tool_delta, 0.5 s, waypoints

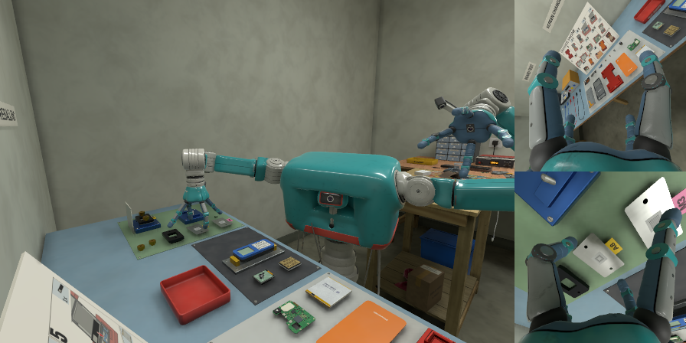R -213 332 813, -2 100 -1, 67 0 -75, 85, tips 0 -49 123, 92 0 112, 0 49 123, -96 0 109. L 433 60 540, -71 38 -59, -61 9 79, 126, tips 0 73 123, 73 0 123, 0 -73 123, -73 0 123. Base. Camera 370, 0 20 98, 100 2 0

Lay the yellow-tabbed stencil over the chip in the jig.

R500500525500500500501t500501500i505500496m500500500r501500501 L500500500 B500500500
